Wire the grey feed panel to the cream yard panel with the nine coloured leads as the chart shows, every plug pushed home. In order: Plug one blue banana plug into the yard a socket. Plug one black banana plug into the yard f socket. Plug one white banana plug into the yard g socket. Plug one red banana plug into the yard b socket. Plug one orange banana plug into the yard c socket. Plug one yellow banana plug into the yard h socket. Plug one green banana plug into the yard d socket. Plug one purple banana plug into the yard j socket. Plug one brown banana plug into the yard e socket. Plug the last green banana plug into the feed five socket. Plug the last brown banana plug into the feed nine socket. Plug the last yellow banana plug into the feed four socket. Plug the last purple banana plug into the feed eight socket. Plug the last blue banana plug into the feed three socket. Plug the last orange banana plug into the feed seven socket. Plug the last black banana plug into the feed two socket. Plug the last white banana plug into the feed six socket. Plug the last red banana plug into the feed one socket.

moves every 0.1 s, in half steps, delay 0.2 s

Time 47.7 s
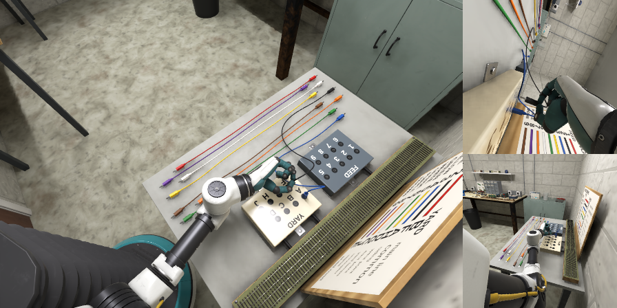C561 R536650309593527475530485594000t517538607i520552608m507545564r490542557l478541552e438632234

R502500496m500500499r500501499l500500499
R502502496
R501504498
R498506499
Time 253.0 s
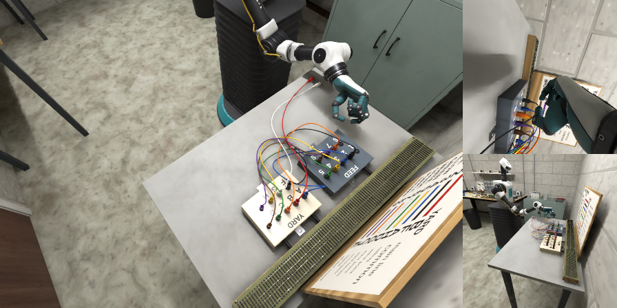C561 R580651360477549416595490469006t517532606i518562608m507544574r490540566l479539559e536666469

R481512618528452510500
R480516613530452511500
R481518607530450511500
R481522601532448511500
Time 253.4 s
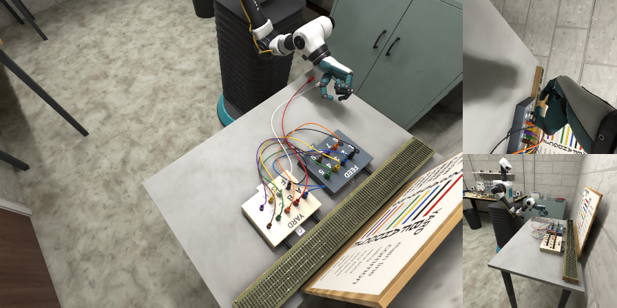C561 R577653383500562421600498498006t517532606i518562608m507544574r490540566l479539559e531671476

R482524594532448511500
R483526586532448511500
R485528576530452511500
R486528564527458509500
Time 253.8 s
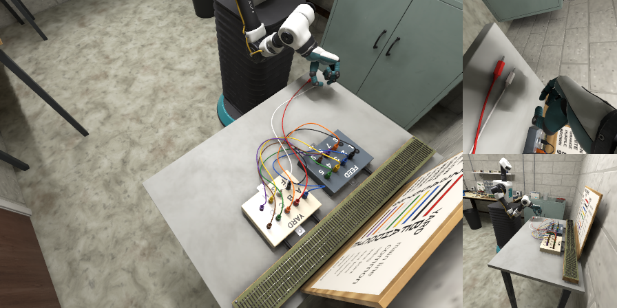C561 R574658403519576438594503533006t517532606i518562608m507544574r490540566l479539559e519674472

R491530548521470507500
R492530534513480505500
R496524520507490503500
R501512509
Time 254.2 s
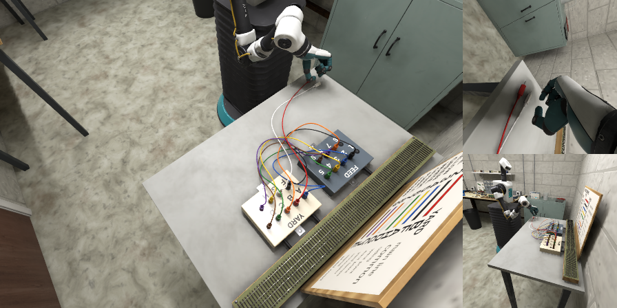C561 R572664415529585456583501556006t517532606i518562608m507544574r490540566l479539559e509675468

R501502503
hold
hold
hold
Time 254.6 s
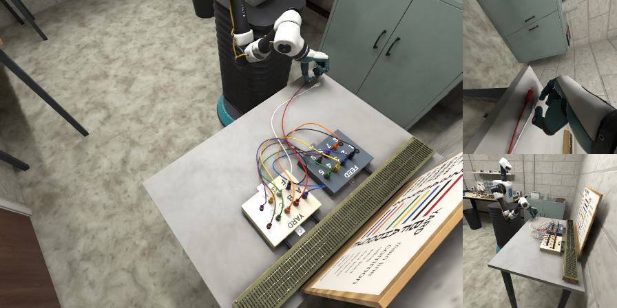C561 R572667416529586459581500559006t517532606i518562608m507544574r490540566l479539559e508675469

R501498503
R500506500502500501500
R500516500
R498522499
R500522500
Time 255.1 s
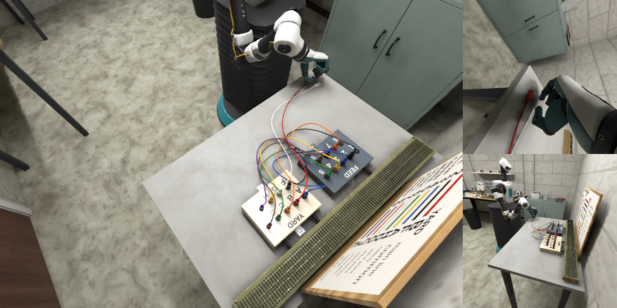C561 R572668416529587460581500559006t517532606i518562608m507544574r490540566l479539559e507675469

R500518500
R503512499
R506504496
R509500493
